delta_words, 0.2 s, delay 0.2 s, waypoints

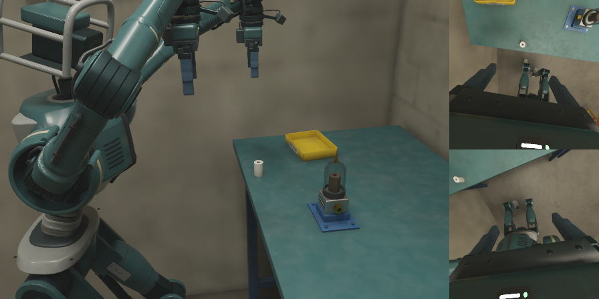R -84 243 884, 0 100 0, 2 0 -100, 110. L 68 312 1239, 0 100 0, 2 0 -100, 110. Base. Camera 670, -2 42 91, 100 5 0

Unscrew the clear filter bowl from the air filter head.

R up 1 tipaway 0 L right 0 tipaway 0 B609473528
